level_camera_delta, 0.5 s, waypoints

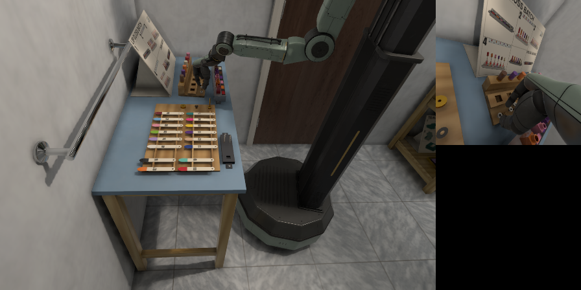R -41 592 1024, 0 100 0, -63 0 77, 11, tips 19 35 149, 21 78 150, 8 52 89, -13 48 80. Base. Camera 1415, 4 69 72, 100 -6 0

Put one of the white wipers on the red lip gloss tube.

R501510500500492501501t500500500i500500500m500500501r500500500 B500500500
